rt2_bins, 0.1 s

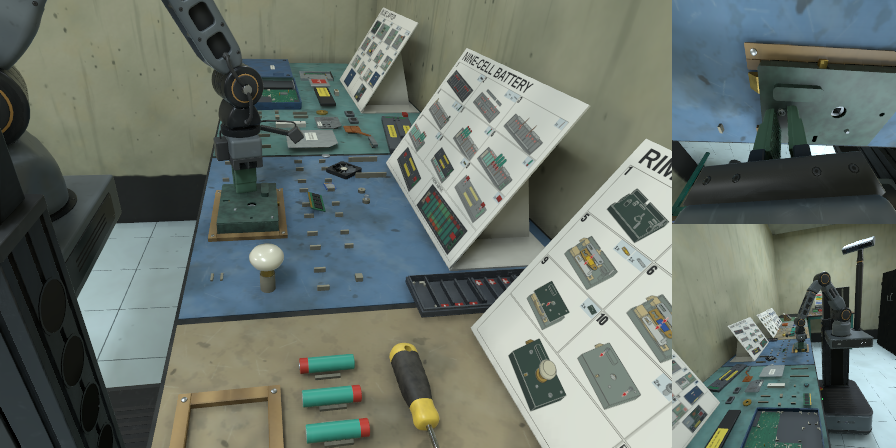R 199 -330 842, 0 -1 -100, -97 -23 0, 12. Base. Camera -597 -371 1225, 85 -15 -51, -15 -99 4

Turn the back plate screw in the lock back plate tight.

0 126 127 128 128 128 170 221 128 128 128
